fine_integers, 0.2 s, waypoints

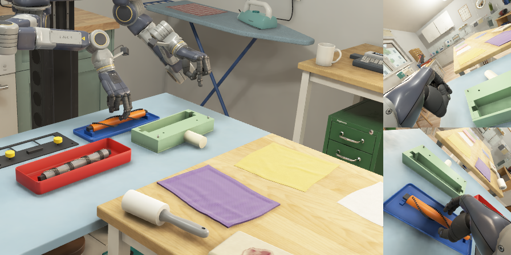R 442 -120 52, -11 0 -99, 99 5 -11, 42, tips 15 18 125, 24 75 126, 6 75 125, -10 40 66, -21 39 59. L 563 132 141, 48 -4 -87, -86 -18 -47, 0, tips 21 -44 80, 18 -48 125, 6 -43 74, -10 -40 66, -23 -38 60. Base. Camera 1862 -1254 768, -64 67 -38, 70 71 7
44185,-11996,5192,-21144,-22171,1168,4172,1543,1796,12458,2367,7453,12576,622,7483,12512,-960,4033,6610,-2114,3870,5949,56266,13181,14076,-21315,17961,-5849,0,2110,-4435,8019,1769,-4778,12458,609,-4337,7448,-991,-4025,6623,-2256,-3845,6011,0,0,0

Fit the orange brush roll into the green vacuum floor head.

44256,-11911,3371,-21149,-22174,1151,2741,1546,2423,12457,2367,6759,12576,621,6680,12510,-965,4048,6554,-2094,3860,5945,56279,13117,14072,-21335,17941,-5821,0,2139,-4401,8083,1730,-4815,12430,614,-4359,7499,-1010,-4012,6645,-2214,-3806,6021,-79,-8,2
